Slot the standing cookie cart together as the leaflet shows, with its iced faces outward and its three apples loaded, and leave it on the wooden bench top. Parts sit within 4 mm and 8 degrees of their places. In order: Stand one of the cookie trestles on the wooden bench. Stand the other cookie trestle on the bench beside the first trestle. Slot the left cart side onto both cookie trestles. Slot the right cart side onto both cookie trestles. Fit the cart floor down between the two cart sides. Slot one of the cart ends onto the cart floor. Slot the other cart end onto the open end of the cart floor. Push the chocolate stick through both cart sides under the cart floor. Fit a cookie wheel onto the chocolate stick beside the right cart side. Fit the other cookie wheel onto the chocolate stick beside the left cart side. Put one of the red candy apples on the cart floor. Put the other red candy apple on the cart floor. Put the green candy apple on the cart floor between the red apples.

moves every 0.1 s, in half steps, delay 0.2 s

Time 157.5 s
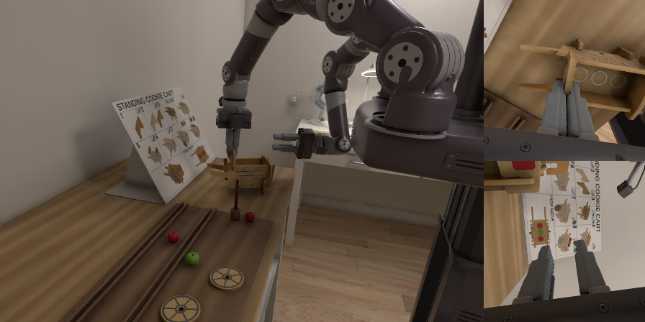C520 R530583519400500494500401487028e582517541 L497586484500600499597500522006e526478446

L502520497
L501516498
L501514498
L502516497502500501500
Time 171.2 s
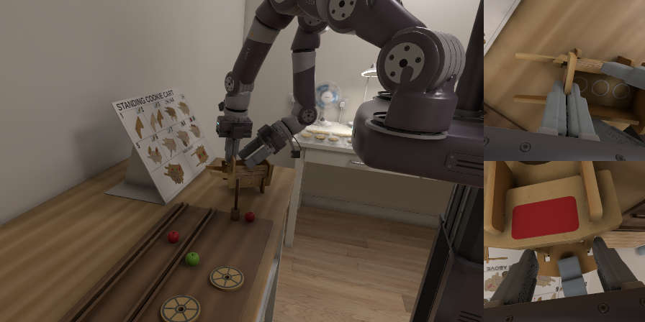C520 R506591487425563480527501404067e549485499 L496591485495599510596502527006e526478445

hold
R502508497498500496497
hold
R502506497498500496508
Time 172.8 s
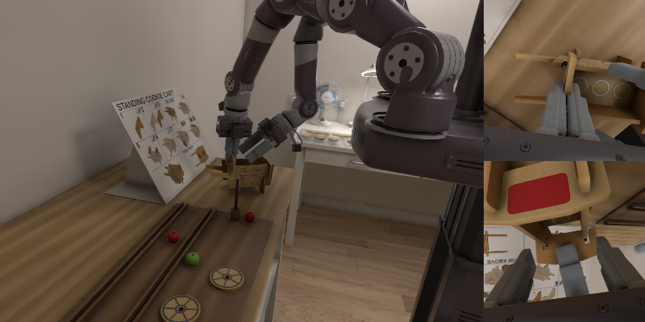C520 R506586487426564479527500404074e551480498 L496590485495599510596502527006e526478445

R501500498500498500479
R500502500497494498500
R499504504495490496500
R502504504
hold
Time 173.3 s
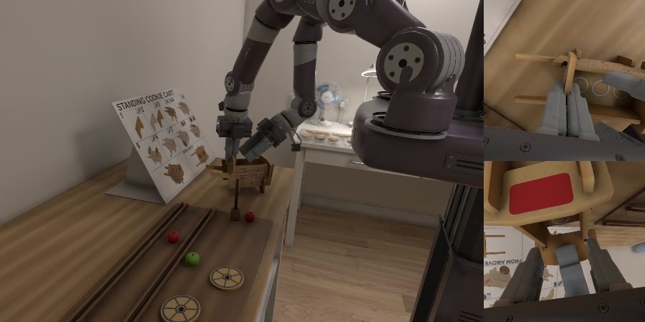C520 R506587487428565475531498405053e551480501 L496591485495599510596502527006e526478445

hold
R501502498
R501506498
R502508497
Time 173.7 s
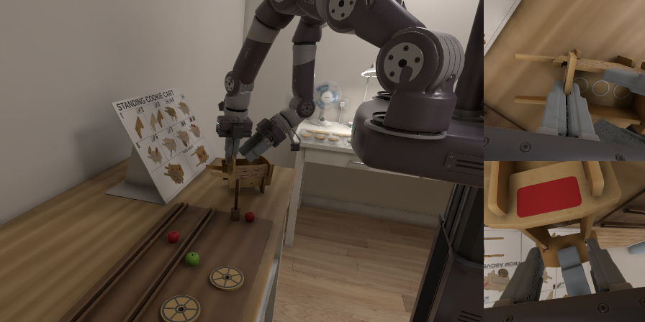C520 R506587487428565474532497405053e551481501 L496591485495599510596502527006e526478445

R502508497
R501508498
R501508498500500503500
R502508497
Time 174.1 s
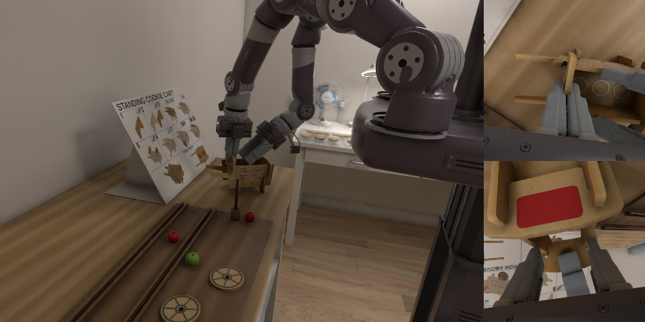C520 R506589487428564474532498405053e550482501 L496591485495599510596502527006e526478445

hold
hold
hold
L500498497500494500500
L498496496497488500500
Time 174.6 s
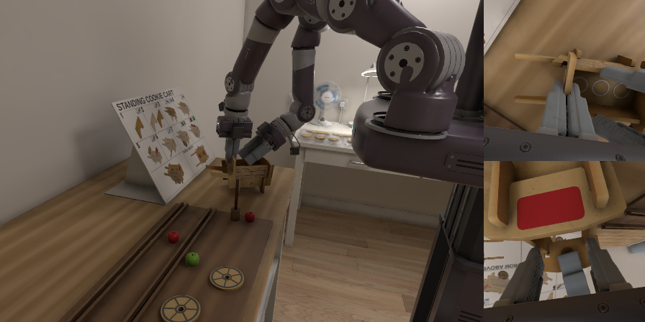C520 R506589487427563474532498405053e550484502 L496591485495599510596502527006e526478445

L498496496497490500500
hold
hold
L500498500
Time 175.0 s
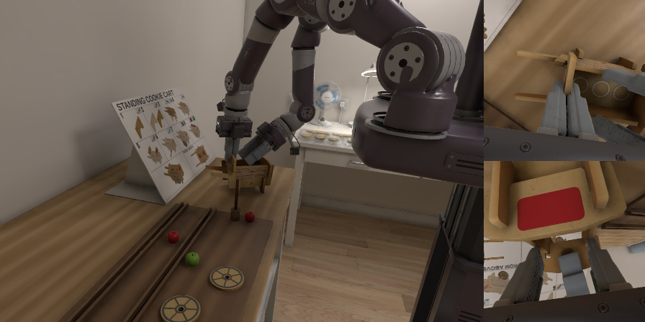C520 R506589487427563474532498405053e550484502 L496591484495600508594502533006e526478445

hold
L498498499
L497498500
hold
hold
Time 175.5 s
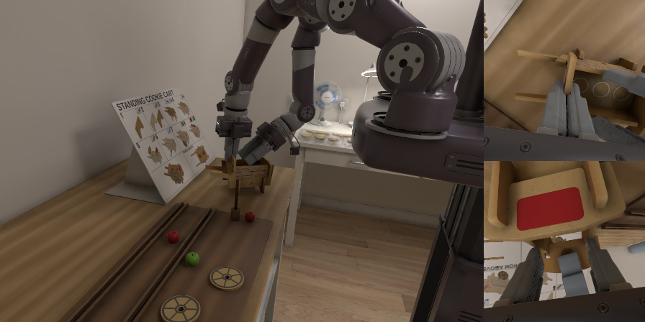C520 R506589487427563474532498405053e550484502 L496591485495600508594502533006e526478445

L501500498
L501502498
L501504498
L501506498
L501506498
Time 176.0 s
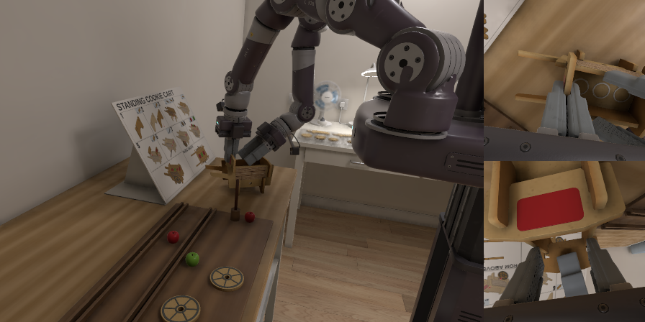C520 R506589487427563474532498405053e550484502 L495591485494599508594503533006e526479446

L501504498
hold
R502504497500500497500 L501502498
hold
hold
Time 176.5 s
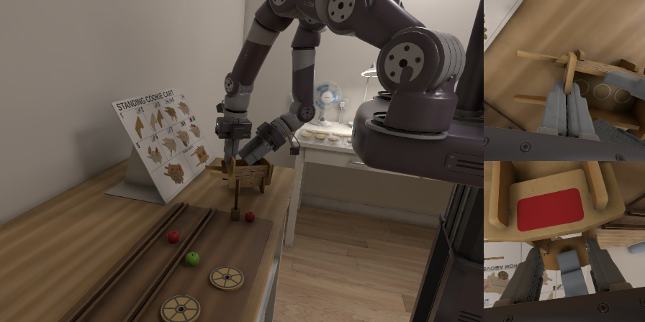C520 R506589487427564474532498405053e550484502 L495592485494600508594503533006e526479446

L501504498
L501506498
L501508498
L501506498
hold
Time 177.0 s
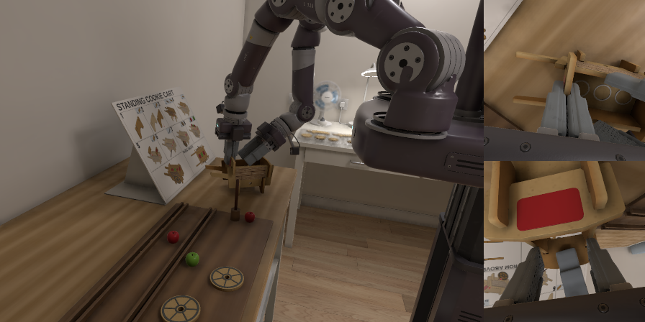C520 R506589487427564474532498405053e550483502 L495593485494600508594503533006e525480446

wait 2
L501502498
L501506498
L501506498
L501506498
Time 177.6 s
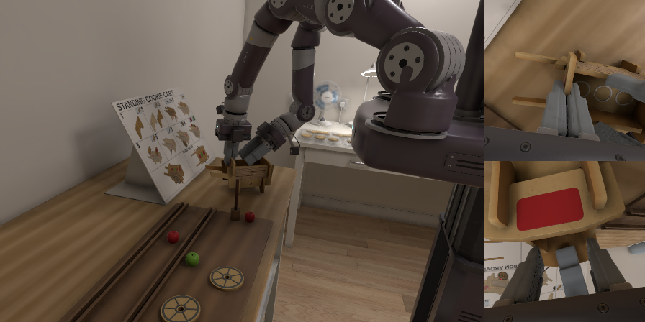C520 R506589487427564474532498405053e550483502 L495593485494600508594503533006e525481446

L501506498
L501506498
L501504498
hold
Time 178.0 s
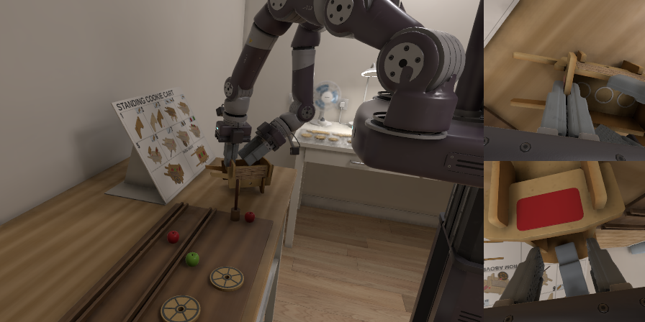C520 R506589487427564474532498405053e550483502 L495595485494600508594503533006e525482446

hold
L501502498
L501504498
L501504498
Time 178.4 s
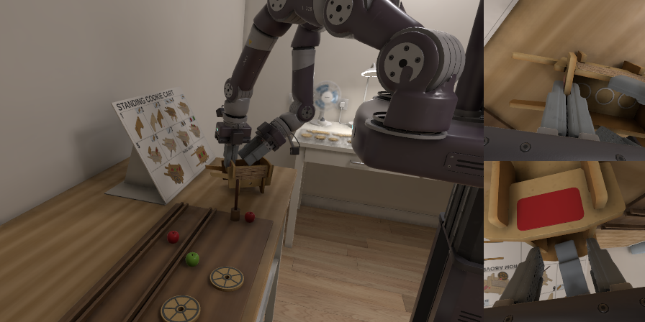C520 R506589487427564474532498405053e550483502 L495596485494599508594503533006e525482447

L501504498
L501506498
L501506498
hold
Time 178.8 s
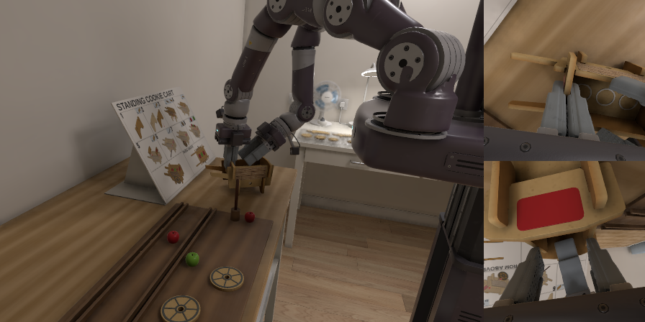C520 R506589487427564474532498405053e550483502 L495596485494599508594503533006e525483447

hold
L501504498500500500520
hold
L501502498
hold
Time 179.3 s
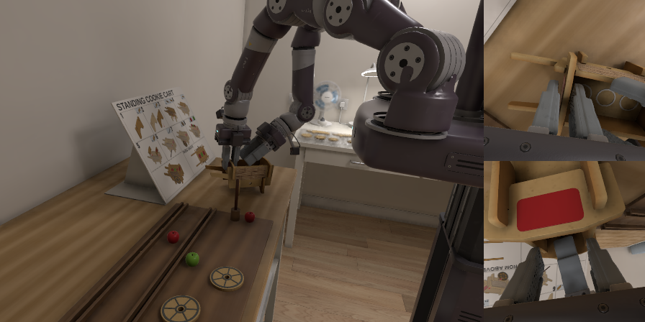C520 R506589487427564474532498405053e550484502 L496597485495600508594502533026e525484447

hold
hold
L501488498
R502504497 L501480498
R504504495 L501476498
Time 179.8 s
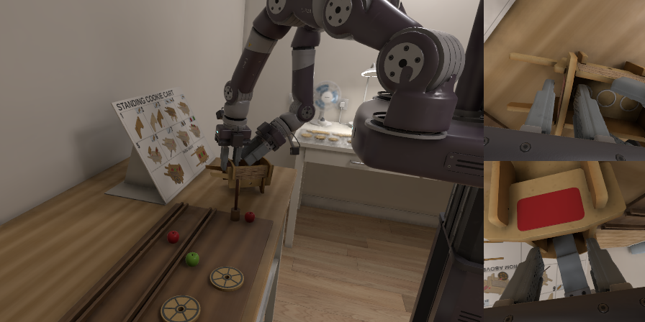C520 R506589487427564474532498405053e550483502 L496596485494599508594503533026e525483447

L501476498
R504504495 L501474498
L500476497
R502494497 L500486497
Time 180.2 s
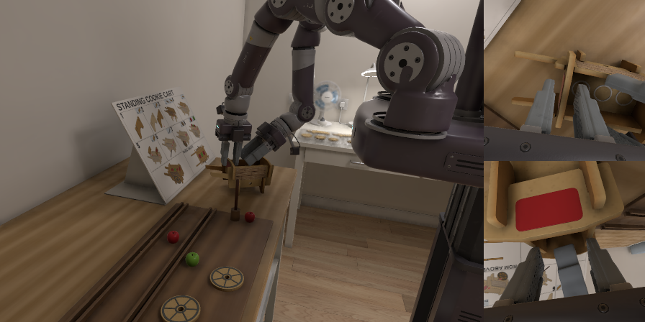C520 R506589487427564474532498405053e550483501 L496592485494599508594503533026e526479446

R502484497
R501474498
R502474497
R502484497
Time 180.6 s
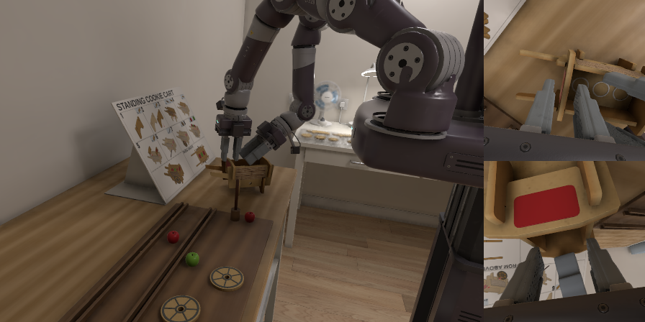C520 R506587487428564474532497405053e551480501 L495590485495600508594502533026e526477445

hold
hold
R500498500
L501496498
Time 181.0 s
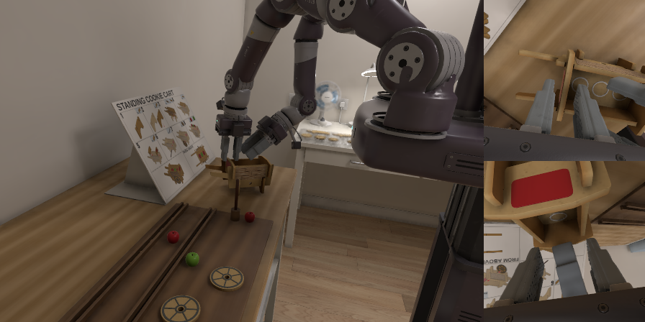C520 R506585487428564474532497405053e552478500 L495589484494599508594503533026e526477445

L500480493499504502500
L499464484496508502503
L500460466490516503500
L500466446487524505505
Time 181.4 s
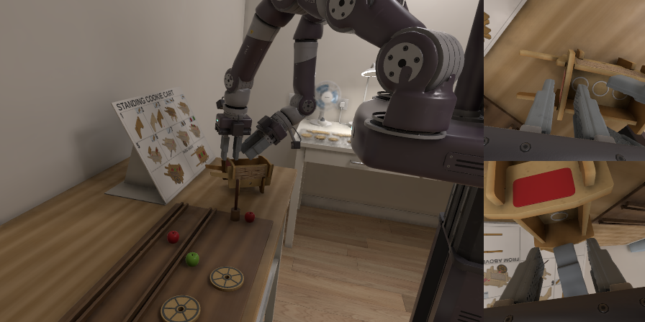C520 R506585487428564474532497405053e552478501 L495587484494600508595503531026e527474444

L504474426482526504500
L509480415479526502503
L514484409477524498500
L517488404475524497500
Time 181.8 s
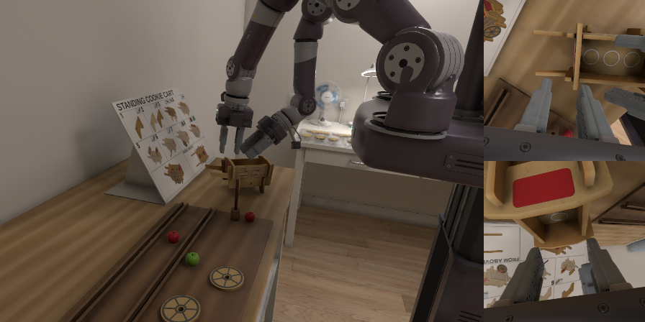C520 R506585487428564474532497405053e552478501 L495580472491600499599509514036e528466439

L520492406475524497500
L520494411475524494500
L520498418476526492500e493488493
L515500427477526494500
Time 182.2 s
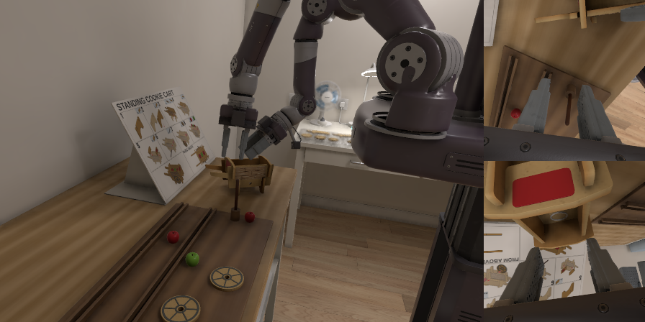C520 R506585487428564474532497405053e552478501 L499578452492598484600507494035e529462434

L514502443482522494500
L510502463488516496500
L505500479494508498500
hold
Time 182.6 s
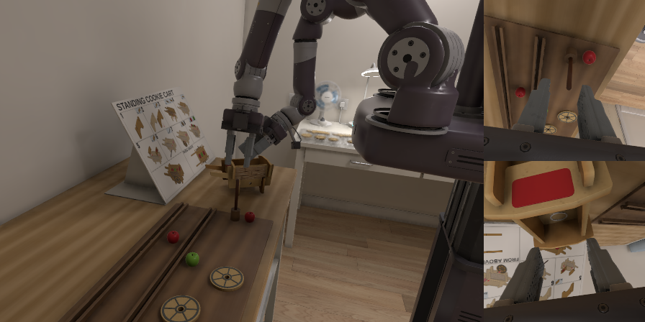C520 R506585487428564474532497405053e551478501 L501578439492595471597501476035e528460433

hold
hold
hold
L503512485500498500496
L503526472
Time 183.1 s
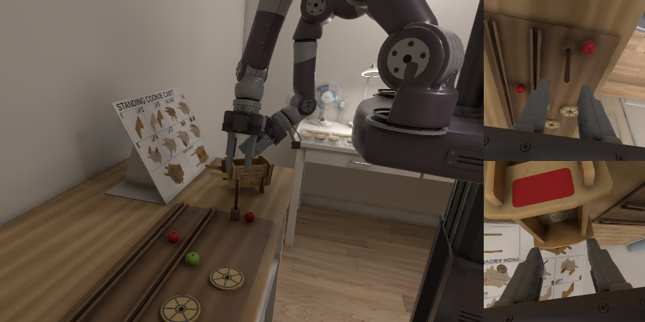C520 R506585487428564474532497405053e551478501 L501579437492595470597500474035e528460433

L500530476502498501496
L499528487
L501526496500500500496
L501524498
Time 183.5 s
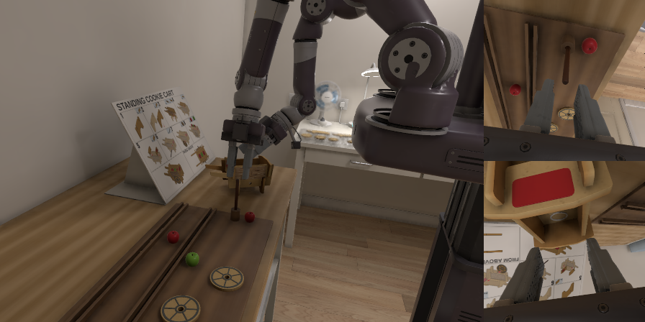C520 R506585487428564474532497405053e551478501 L501584433493595470597500476027e525464433

L503514500500500500496
hold
L501500498
L501500498500500500496
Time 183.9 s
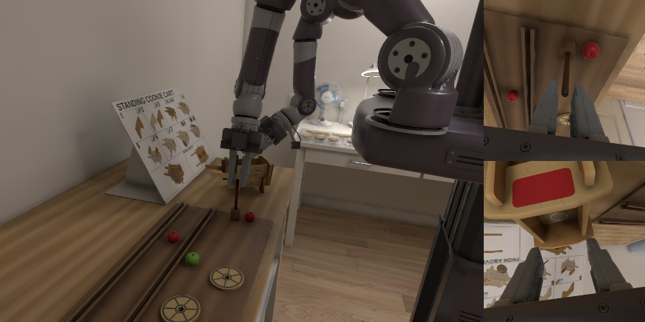C520 R506585487428564474532497405053e551478501 L501588433493595470597500475019e523467434

hold
L501498498500500500496
hold
L503498500502500501497
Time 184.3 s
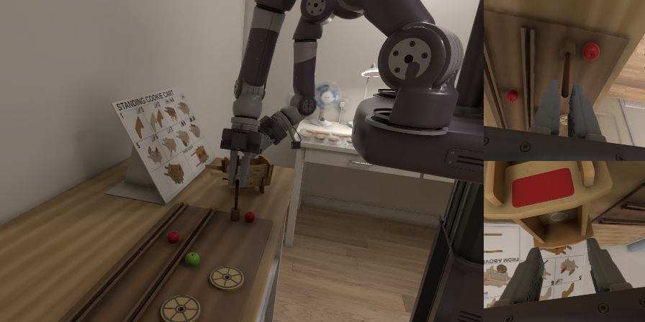C520 R506585487428564474532497405053e551478501 L501588433493595470597499476011e523468434

hold
L502498497500500500497
hold
hold
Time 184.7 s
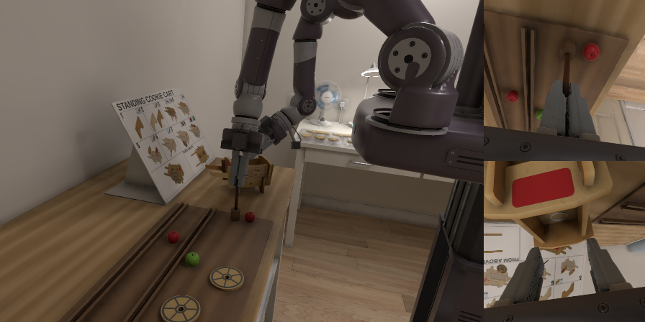C520 R506585487428564474532497405053e551478501 L502588433493595470597500476007e524467434

hold
L501476498
L503454500
L504454501504498501500
L503466502512496501500
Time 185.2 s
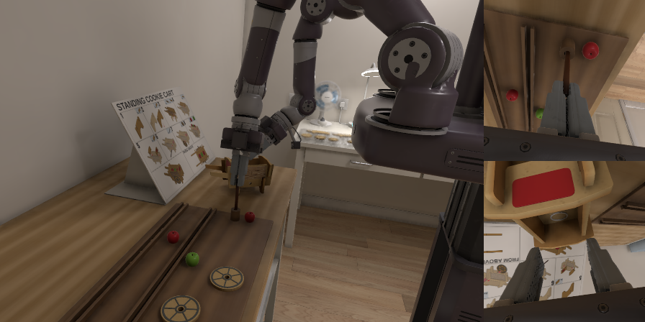C520 R506585487428564474532497405053e551478501 L501583433493595470597500476007e525463432

L505482504522494501500
L507494507529492501500
L510502510533490502500
L515506511535488503500
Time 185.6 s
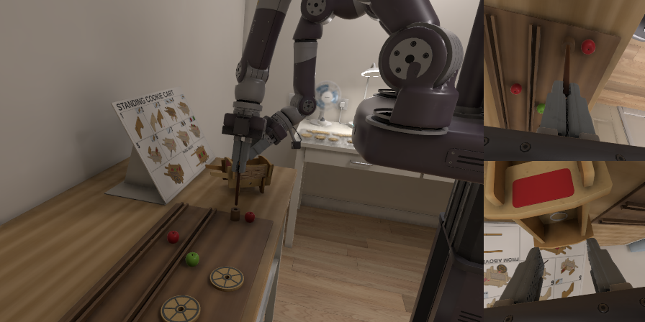C520 R506585487428564474532497405053e551478501 L502579434493598481598503479007e527457427

L517508510532490501500
L513510509528492503500e467496498
L515516511529492504500
L522520514533490502500
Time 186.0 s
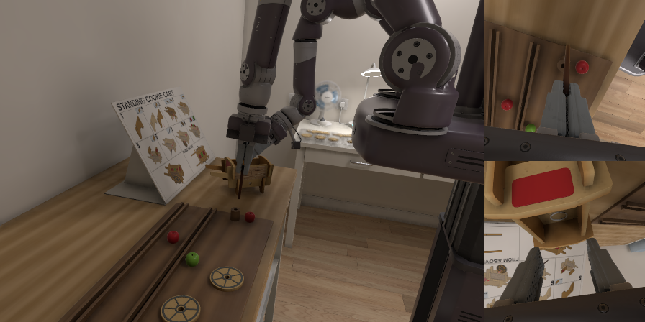C520 R506585487428564474532497405053e551478501 L505580437492600504599508488007e523455423

L528524515534490500500
L528524515536490501500
L530526517536490501500
L528528515536490501500
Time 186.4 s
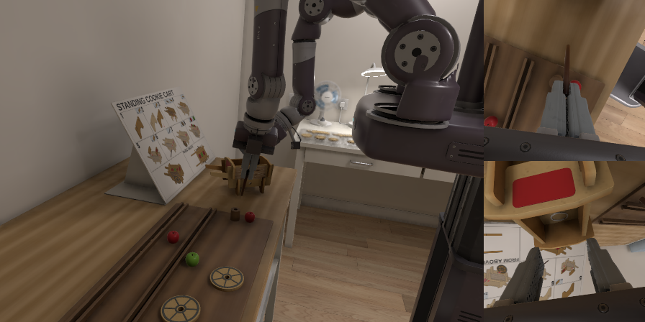C520 R506585487428564474532497405053e550478501 L509585440489596527599512498007e516461423

L527530517536490501500
L527530517536490501500
L526530516536490501500
L526532516536490501500
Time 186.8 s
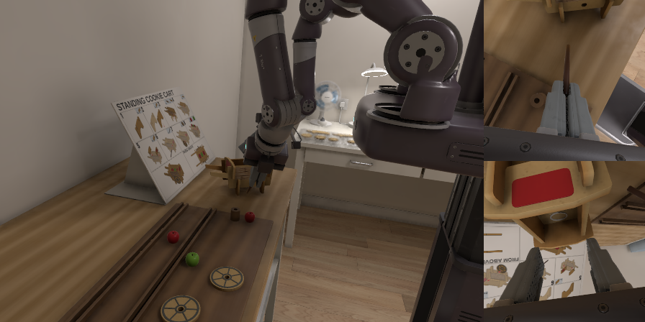C520 R506585487428564474532497405053e550478501 L515592444484584552599512510007e508476421

L524532515535490503500
L523530516535490503500e474612491
L521530515536490501500e479614488
Re503500500 L517530514536490501500e490610483
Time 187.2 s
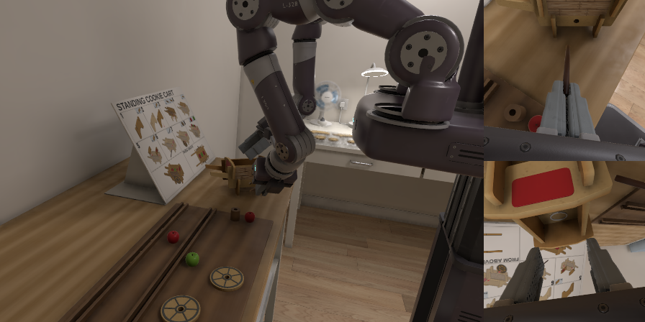C520 R506585487428564474532497405053e550478501 L519599448478568570597510521007e503498419

L515528513536490501500
L511524513536490501500
L507522510533490502500
L505518506526492501500
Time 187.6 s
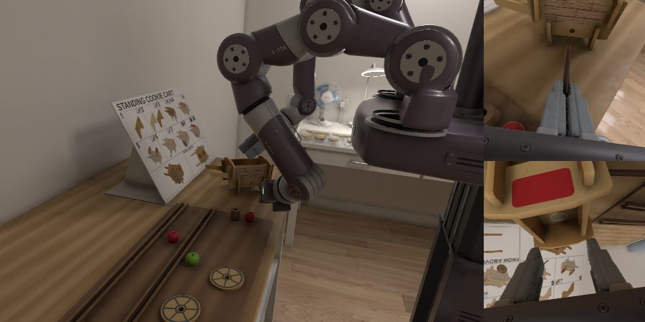C520 R506584487428564474532497405053e551478501 L522605451471548583595504530007e502520416

L505510504517496500500
hold
hold
hold
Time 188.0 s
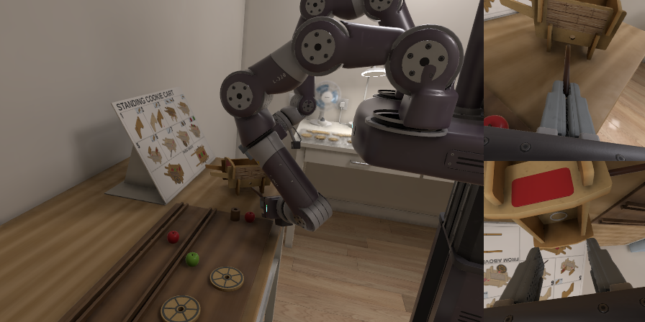C520 R506585487428564474532497405053e551478501 L522607452468536587594500535007e504530413

hold
L502500501
hold
L502500501
hold
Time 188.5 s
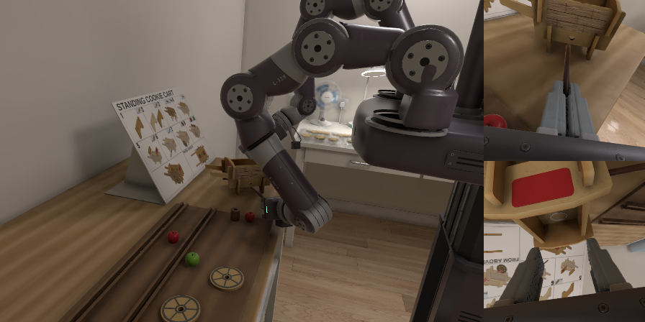C520 R506585487428564474532497405053e551478501 L522607452468536587594500534007e504530414

hold
hold
R501500498504500491500
R501504498508500479500
